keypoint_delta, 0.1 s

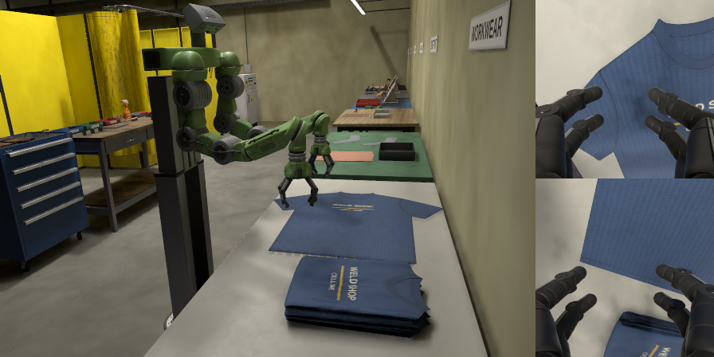R 85 476 1335, 0 100 0, 100 0 7, 77, tips 18 -50 147, 18 43 147, -18 43 147, -18 -43 147. L 227 525 1867, -1 100 0, 83 0 -55, 50, tips 18 33 147, 18 -33 147, -18 -33 147, -18 33 147. Base. Camera 1448, -1 28 96, 100 5 0

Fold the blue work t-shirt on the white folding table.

R497521493518500507486499492t500509500i500491500m500491500r500509500 L504513503499501506502501494t500500500i500500500m500500500r500500500
